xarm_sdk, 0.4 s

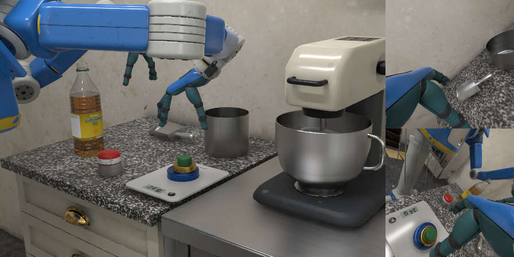R 443 -316 155, 0 0 -100, -26 97 0, 96, tips 16 -10 123, 21 102 126, 4 105 125. L 614 3 207, 0 0 -100, -100 0 0, 96, tips 15 12 123, 21 -106 124, 4 -106 125. Camera -417 -1071 466, 74 62 -27, 64 -77 -2
right.set_servo_cartesian([443.2, -315.8, 155.3, -179.9, 0.1, -165.0])
right.set_gripper_position(850)
right.move_thumb(15.7, -10.2, 123.3)
right.move_index(21.5, 101.6, 125.6)
right.move_middle(4.3, 105.3, 124.9)
left.set_servo_cartesian([614.3, 3.4, 207.4, 179.9, 0.1, -90.0])
left.set_gripper_position(850)
left.move_thumb(15.1, 11.9, 123.1)
left.move_index(21.2, -105.6, 124.3)
left.move_middle(4.1, -106.2, 125.3)

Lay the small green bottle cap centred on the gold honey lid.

right.set_servo_cartesian([443.4, -315.9, 184.4, -180.1, -0.1, -164.9])
right.move_thumb(15.8, -11.8, 122.9)
right.move_index(21.6, 105.8, 123.8)
right.move_middle(4.3, 105.9, 124.7)
left.set_servo_cartesian([614.6, 3.3, 207.2, 179.9, 0.1, -90.0])
